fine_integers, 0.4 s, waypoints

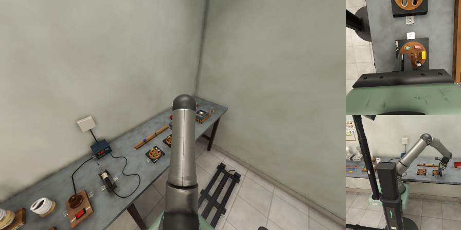R 406 -372 841, 1 37 -93, 100 0 1, 4. Base. Camera -8 86 1523, 56 -59 -58, -73 -68 0
40553,-37204,84118,-20150,-20205,-4007,436,0,0,0

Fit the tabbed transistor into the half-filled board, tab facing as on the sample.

40572,-37200,83646,-20152,-20201,-4004,4,0,22,1
